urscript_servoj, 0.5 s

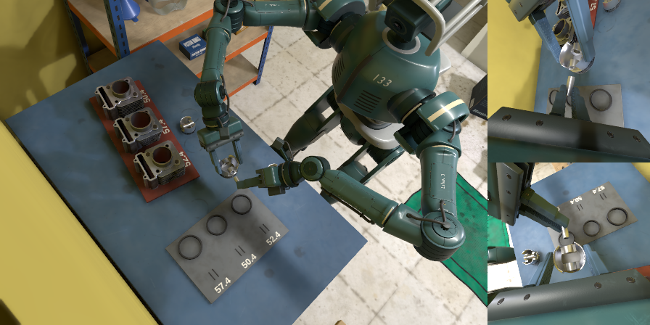R joints 89 27 -88 82 -68 63 -40, 521 3 957, -1 59 -81, 100 0 -2, 56. L joints 99 45 -108 120 -137 43 -2, 514 72 949, 64 -43 -64, -70 0 -71, 11. Torso joints 348. Base. Camera 834 380 1866, -34 -35 -87, -85 51 13
servoj([1.5554, 0.4783, -1.5404, 1.4379, -1.1852, 1.0954, -0.6983]) # right
rq_move(124) # right
servoj([1.7251, 0.7904, -1.8936, 2.0928, -2.3836, 0.7559, -0.0351]) # left
rq_move(228) # left
set_torso([0.348])
set_base([0.000, 0.000, 0.0000])

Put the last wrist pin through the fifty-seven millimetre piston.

rq_move(147) # right
servoj([1.7273, 0.7644, -1.8879, 2.0897, -2.3870, 0.7830, -0.0268]) # left
rq_move(255) # left
